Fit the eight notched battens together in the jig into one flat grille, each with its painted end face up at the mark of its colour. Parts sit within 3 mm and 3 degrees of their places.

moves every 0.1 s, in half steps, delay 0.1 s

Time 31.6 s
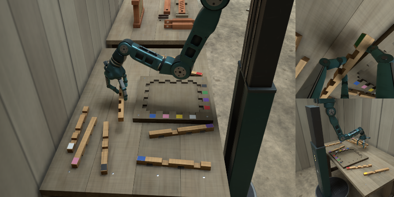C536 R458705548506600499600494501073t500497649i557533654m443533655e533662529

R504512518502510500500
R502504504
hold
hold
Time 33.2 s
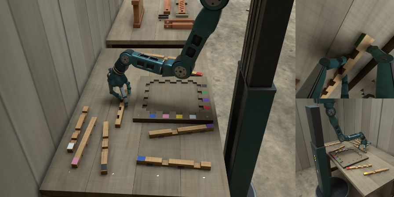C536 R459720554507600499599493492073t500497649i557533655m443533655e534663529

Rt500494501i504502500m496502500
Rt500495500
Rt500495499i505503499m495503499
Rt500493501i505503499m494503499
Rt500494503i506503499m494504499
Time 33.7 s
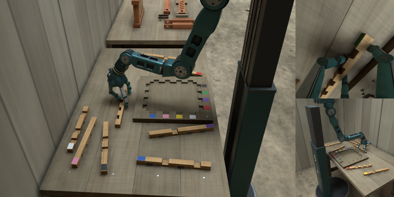C536 R459720554507600499599493492081t500492649i561535654m440535655e534663529

Rm496503499
Rt500499502i502501499m498501499
Rt500500501
hold
hold
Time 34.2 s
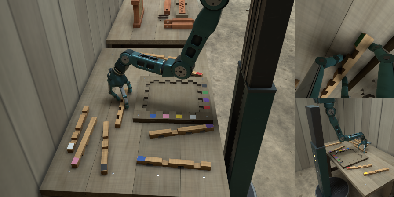C536 R459720554507600499599493492094t500486652i566538653m434538653e534663529

hold
R500488500
R500474500
R500460500
R498450500500500502500
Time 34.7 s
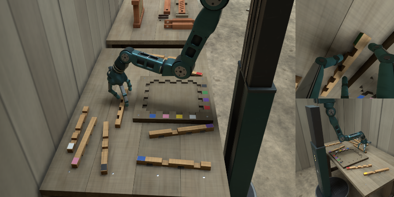C536 R459717554507600499599493492094t500486652i566538653m434538653e534663529

R494444501501500508500m500500499
R492448501501500512500
R490470501501500516500
R488494501502500520500
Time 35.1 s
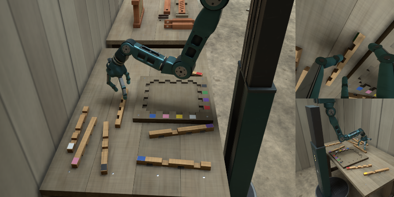C536 R457706554500600500600500492094t500486652i566538653m434538652e535663529

R490512501501500516500
R492518501501500510500
R496514500
hold
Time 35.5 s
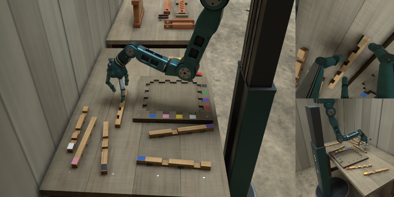C536 R455708554490599501599510492094t500486652i566538653m434538652e539664528

hold
hold
R500516500502500500500
R498530502
R498530502
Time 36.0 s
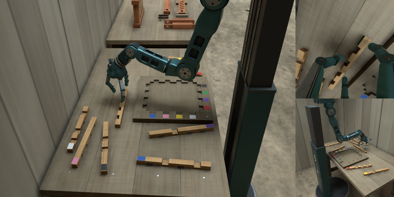C536 R455709554490599501599510492094t500486652i566538653m434538652e539664528

R498522500
R500516500
R502510500
R506504499
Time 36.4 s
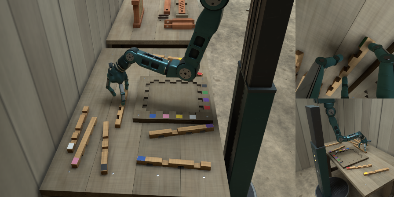C536 R455715554490599502599510492094t500486652i566538653m434538652e539664528

R508504499m500500501
R512504499i501501499m501499501
R516504499m502499502
R520504496
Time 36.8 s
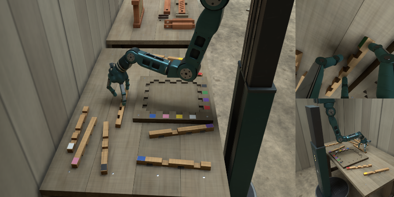C536 R456715554490599501599510492094t500486652i566538653m433539652e540665527

R520506496
R518506498502500502500
R516506499m502499500
R516504499i499500501m500500499
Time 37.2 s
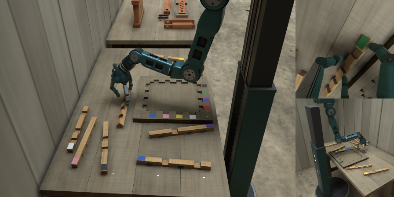C536 R460715554489599501599511492095t500486652i567539652m434538654e544666526

R514502499m497502498
R512498499m498501498
R512494499m499500499
R510484499m501500500
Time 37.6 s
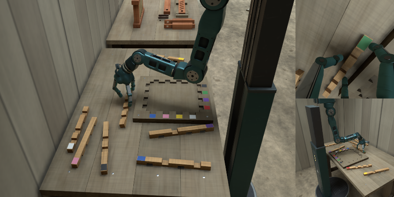C536 R463716553489599502599511492095t500486652i567538653m433539652e547666525

R508474499
R504464500
R500462500m500500501
R498474500
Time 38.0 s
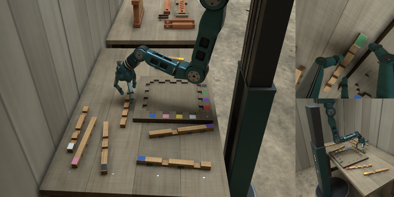C536 R465711553489599502599511492095t500486652i566538653m433539652e548666525

hold
hold
hold
R500490500500500496500
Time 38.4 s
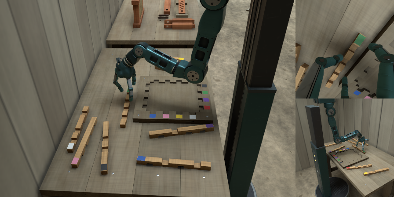C536 R465707553489599502599511492095t500486652i566538653m433539653e548666525

R500480500499500490500
R496486500498500482500
R496500502498500476500
R496514500498500472500
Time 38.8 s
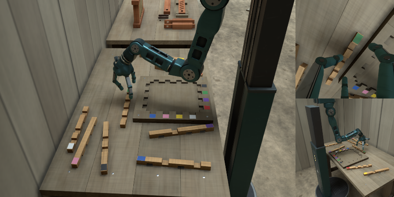C536 R465705553499600501600501492095t500486652i566538653m433539653e543665527

R496522500498500474500
R498524500498500480500
R500522500499500488500
R500512500
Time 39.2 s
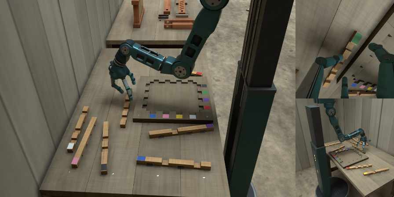C536 R465709553516599500598484492095t500486652i566538653m433539653e534663529

hold
R500500500500500500500
hold
R500502500
R498512500500498500500
R496524498502498500500
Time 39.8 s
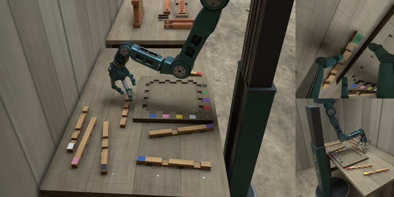C536 R465711553517599500598483492095t500486652i566538653m433539653e533662530

R496534498
R500538500
R500532500
R500522500
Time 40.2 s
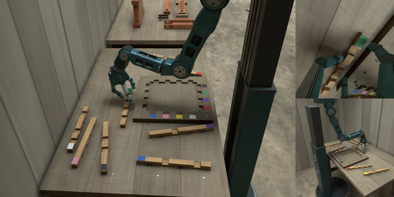C536 R464717553517598501598483493095t500486652i566538653m433539653e533662529

R500512500
hold
hold
hold
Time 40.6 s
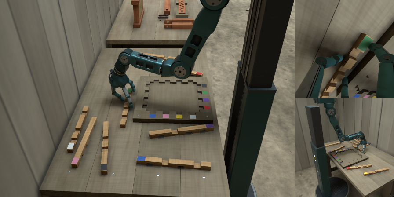C536 R464720553517599501598483493095t500486652i566538653m433539653e533662529

Rt500511495i491495502m508496502
Rm509495502
Rt500510496i491495502m509495502
Rt500509496i491495501m509495501
Rt500508497i491495501m509495501
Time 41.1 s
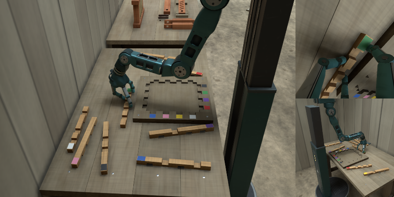C536 R464720553517599501598483493077t500496648i559534655m441534654e533663529

Rt500508497i491495501m509495501
Ri491495501m509495501
Rt500509496
hold
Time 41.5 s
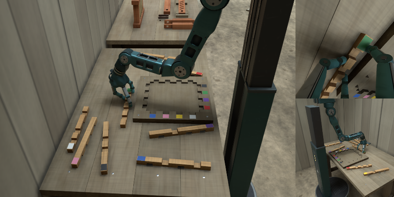C536 R464720553517599501598483493072t500497649i556532655m443533655e533662529

Ri493496501m507496501
hold
hold
R500490500
R500476500
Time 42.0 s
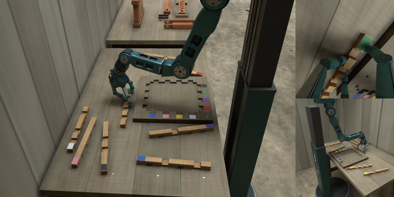C536 R464720553517599501598483493072t500497650i556532655m443533655e533662529

R500458500500498500500
R502444500500494500500
R506436503500484504500
R513434507503472508500
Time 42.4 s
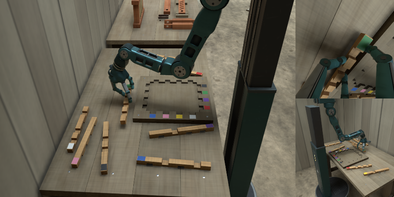C536 R464712553517599501598483495071t500497650i556532655m444532655e533662529

R519450510505458510500
R525468514509446511500
R531474515513438513500
R533472515517434515500
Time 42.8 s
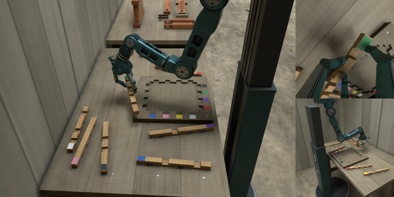C536 R468701556508599509597490524071t500497650i556532655m444532655e537664529

R533470515521432514500
R533468515525432514500
R533468515529434514500
R533470515531436511500
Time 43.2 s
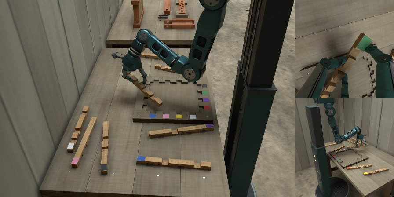C536 R475694560487596524574493567071t500497650i556532655m444532655e546666527

R533476513535438509500
R533482513539442507500
R533490511538444503500
R533498511538446499500
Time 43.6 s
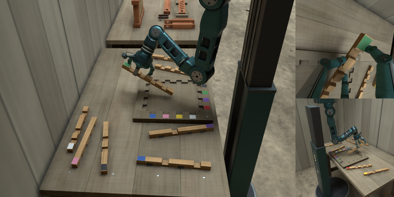C536 R481689563465586537537476590071t500497650i556532655m444532655e555667523

R533510511540448493500
R533520509539450489500
R531530509537450485500
R533538507537450481500
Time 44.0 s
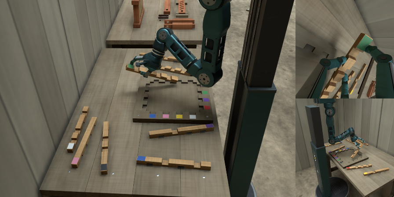C536 R488690565451575544500450586071t500497650i556532655m444532655e562667518

R533542507536448477500
R533542505538446473500
R535530505538444471500
R534514503538442471500
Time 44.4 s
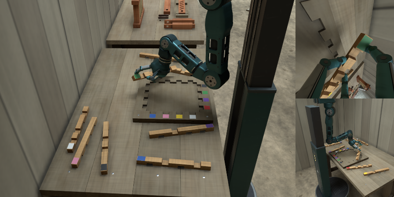C536 R495699567446572544460432561071t500497650i556532655m444532655e568667513

R534488501538442471500
R534468499537442469500
R534456499535444467500
R534456497533444465500
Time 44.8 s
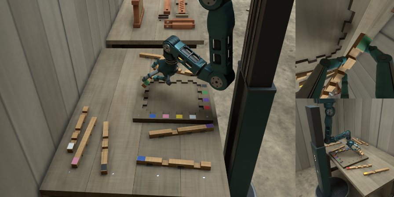C536 R503698568443572539427434516071t500496650i556532655m444532655e573666510

R534460497529444465500
R534468497525446464500
R532482495521446460500
R530494495515444459500
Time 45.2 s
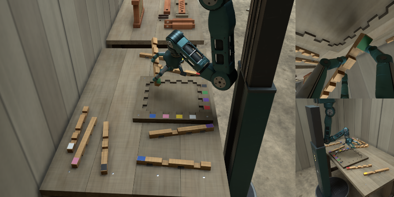C536 R511689567447579532415456470071t500497650i556532655m444532655e575665509

R530506497509444459500
R530516497505442459500
R528526496501438460500
R526532496497436462500
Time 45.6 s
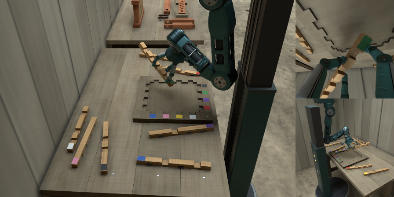C536 R518690566462591519428484432071t500497650i556532655m444532655e575665509

R524538496493436464500
R522542496489436467500
R518542498486444473500
R514540501484454479500
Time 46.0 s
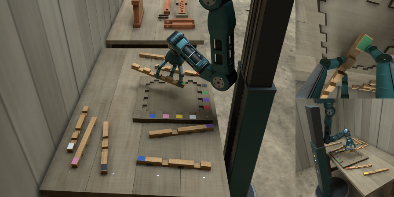C536 R524699565484599501466495406071t500497650i556532655m444532655e573665508

R510534501485466485500
R506528501489480491500
R502516500494490497500
hold
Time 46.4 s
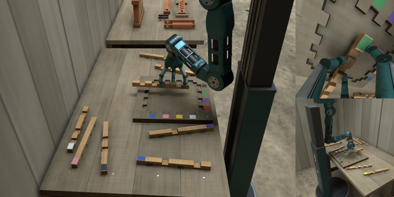C536 R526707564498599487491487401071t500496650i556532655m444532655e570666509

hold
R500506498504502500500
R500516496508502499500
R500524496
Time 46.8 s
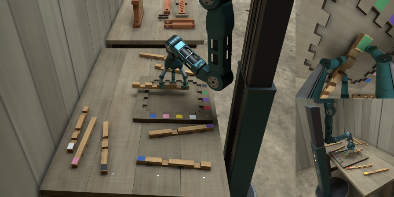C536 R526708564499599487492487401071t500496650i556532655m444532655e570666509

R500528498
R500526500
R500522500
R500518500
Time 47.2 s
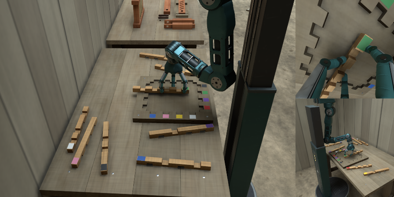C536 R526713564499599490491490401071t500496650i556532655m444532655e572666508

R500514500
hold
hold
R500500500
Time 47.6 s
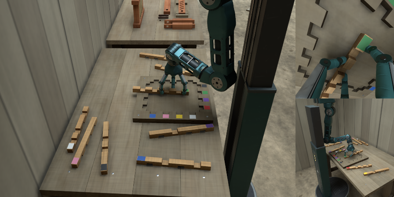C536 R526715564498599490491490401071t500497650i555532655m444532655e573665507

R502488500
R500470500
R500456500
R500460500
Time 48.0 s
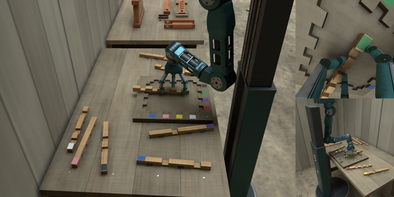C536 R526713564499599490491490401071t500496650i555532655m445532655e572666508

R500474500
R500488500
hold
hold
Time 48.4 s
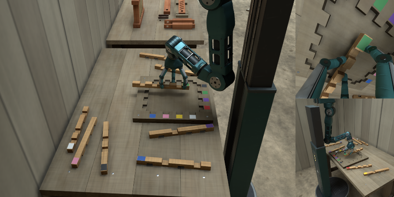C536 R526707564499599490491490401071t500496650i555532655m445532655e571666509

R500508500502500496500
R500518500503500494500
R498526498
R500530498
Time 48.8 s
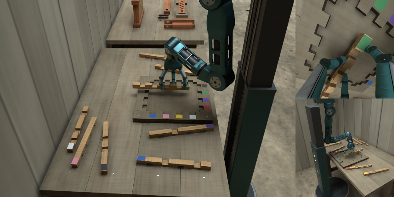C536 R526708564501600491491491401071t500496650i555532655m445532655e572666509

R500528500
R500524500
R500518500
R500514500
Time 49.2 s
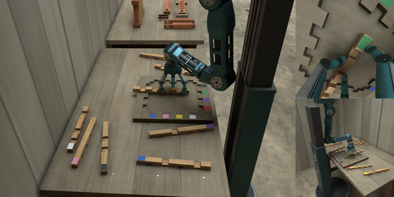C536 R526714564502600491491492401070t500496650i555532655m445532655e573666508

R500510500
hold
hold
R500498500
R500488500
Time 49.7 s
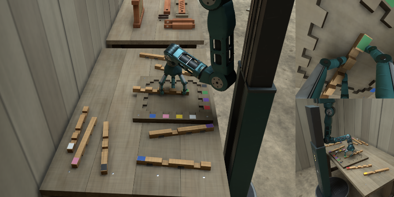C536 R526716564501600491491491401070t500497650i555532655m445532655e573665508

R500470500
R500456500
R500460500
R500474500
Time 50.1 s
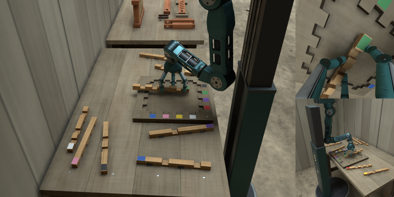C536 R526710564502600491491492401070t500496650i555532655m445532655e572666509

R500486500
hold
hold
hold
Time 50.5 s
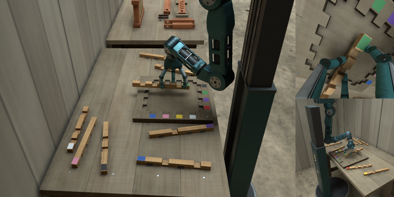C536 R526706564502600491491492401070t500496650i555532655m445532655e571666509

R500510500502500496500
R498520500503500492500
R498526500
R500528500
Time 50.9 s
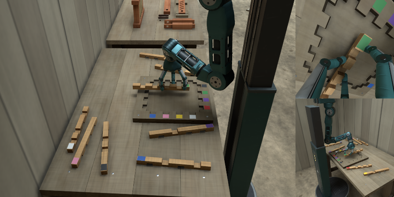C536 R526709564506600493491493401070t500496650i555532655m445532655e571666510

R502528500
R500524500
R500518500
R500514500
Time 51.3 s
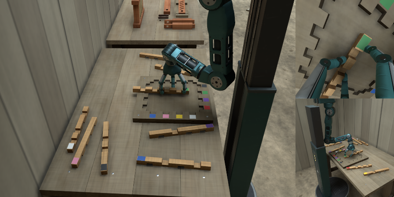C536 R526715564505600493491493401070t500496650i555532655m445532655e572666510

R500510500
hold
hold
R500498498
R500488498
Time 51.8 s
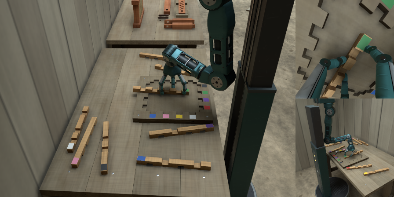C536 R526716564505600493491493401070t500497650i555532655m445532655e572666509

R500470500
R500456500
R500460500
R500474500
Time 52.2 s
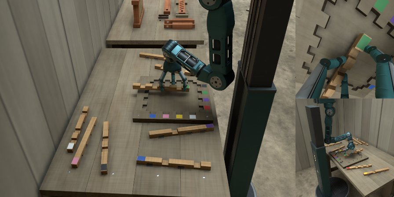C536 R526709564505600493491493401070t500496650i555532655m445532655e572666510

R500486500
hold
hold
hold
R508502499
